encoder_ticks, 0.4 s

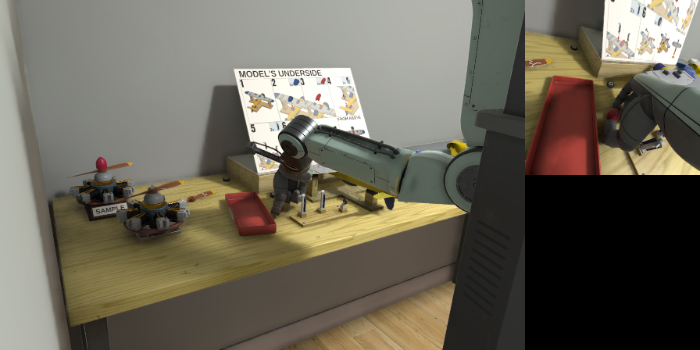R joints -36 -10 108 -30 -73 73, 469 177 801, 11 18 -98, 87 -50 0, 15, tips 22 32 129, 23 80 131, 8 53 90, -13 48 79. Torso joints 706. Camera -414 446 1196, 92 -23 -31, -24 -97 2
1638,1931,3276,1703,1216,2874,15,22,32,129,23,80,131,8,53,90,-13,48,79,706

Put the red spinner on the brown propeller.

1638,1931,3276,1703,1216,2874,7,22,36,129,24,74,131,8,53,89,-13,48,79,706
